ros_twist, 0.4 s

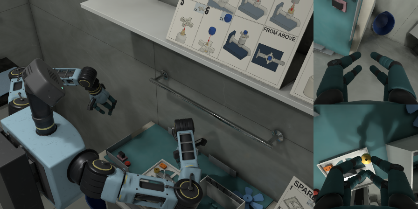R 479 -228 96, 2 -6 -100, -28 -96 5, 18, tips 19 -16 131, 19 18 131, -19 6 131, -19 -6 130. L 446 234 179, 33 0 -94, -36 93 -13, 20, tips 18 18 131, 19 -18 131, -19 -17 131, -19 18 131. Camera -334 -983 1264, 53 60 -60, 72 -69 -5

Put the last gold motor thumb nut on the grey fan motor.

right_twist: {linear: {x: -0.040, y: 0.012, z: 0.011}, angular: {x: -0.04, y: 0.09, z: 1.18}}
right_gripper: {position: 0.003}
right_thumb: {thumb_x: 0.000, thumb_y: 0.000, thumb_z: 0.000}
right_index: {index_x: 0.000, index_y: 0.000, index_z: 0.000}
right_middle: {middle_x: 0.000, middle_y: 0.000, middle_z: 0.000}
right_ring: {ring_x: 0.000, ring_y: 0.000, ring_z: 0.000}
left_twist: {linear: {x: 0.000, y: 0.000, z: 0.000}, angular: {x: 0.00, y: 0.00, z: 0.00}}
left_gripper: {position: 0.020}
left_thumb: {thumb_x: 0.000, thumb_y: 0.000, thumb_z: 0.000}
left_index: {index_x: 0.000, index_y: 0.000, index_z: 0.000}
left_middle: {middle_x: 0.000, middle_y: 0.000, middle_z: 0.000}
left_ring: {ring_x: 0.000, ring_y: 0.000, ring_z: 0.000}
